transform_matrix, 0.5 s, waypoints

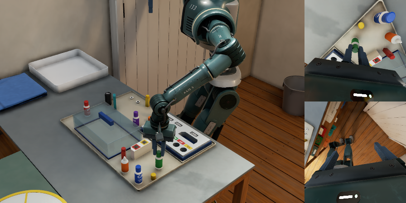R 306 -294 350, 0 0 -100, 0 -100 0, 110. L 295 621 87, 0 0 -100, 96 -27 0, 19. Base. Camera 353 1710 985, -2 -85 -53, -100 3 0
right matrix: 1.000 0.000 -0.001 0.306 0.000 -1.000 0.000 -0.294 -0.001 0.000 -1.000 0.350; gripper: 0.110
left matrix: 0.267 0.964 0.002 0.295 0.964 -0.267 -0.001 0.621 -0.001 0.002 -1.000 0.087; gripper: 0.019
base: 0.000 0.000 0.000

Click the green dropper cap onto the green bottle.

right matrix: 1.000 0.000 0.000 0.306 0.000 -1.000 0.000 -0.294 0.000 0.000 -1.000 0.350
left matrix: 0.268 0.963 0.011 0.295 0.963 -0.268 0.007 0.619 0.010 0.009 -1.000 0.082; gripper: 0.000
